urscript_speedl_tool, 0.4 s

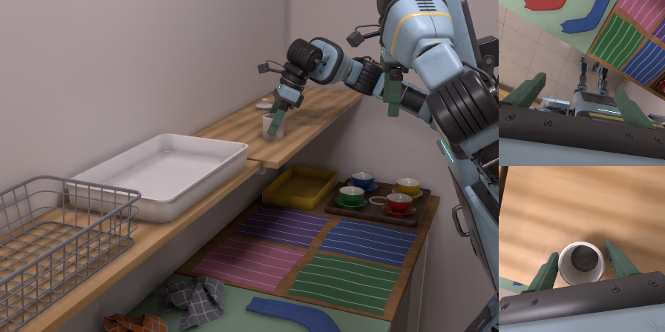R 58 449 1620, -42 91 -3, -6 1 100, 73. L 292 300 1260, 0 100 0, 12 0 99, 110. Base. Camera 842, 0 33 94, 100 0 0

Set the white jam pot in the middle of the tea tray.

speedl(in_tool([-0.001, 0.000, 0.005, 0.00, 0.00, 0.00]), a=5) # right
rq_move(87) # right
speedl(in_tool([0.000, 0.000, 0.000, 0.00, 0.00, 0.00]), a=5) # left
rq_move(0) # left
set_base([0.000, 0.000, 0.000])
